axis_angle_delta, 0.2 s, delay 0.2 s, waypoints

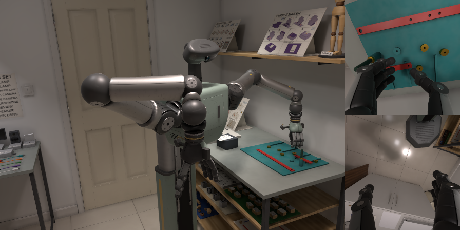R 378 -346 351, 0 -1 -100, 0 100 -1, 126, tips 0 -75 145, 23 74 147, 0 74 147, -23 74 147. L 198 723 112, 4 -3 -100, -78 63 -5, 32, tips 0 26 144, 23 -24 146, 0 -24 146, -23 -24 146. Base. Camera 936 -906 800, -73 63 -27, 66 75 -5

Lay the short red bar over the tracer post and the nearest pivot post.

right position: 0.0 0.0 0.0; rotation: 0.97 0.16 -0.16 0.4
left position: 1.1 0.4 -0.1; rotation: -0.01 0.01 -1.00 17.0; gripper: 3.5; thumb: 0.0 0.1 0.0; index: 0.0 0.0 0.0; middle: 0.0 -0.1 0.1; ring: 0.0 -0.1 0.0
base: 0.0 0.0 0.0
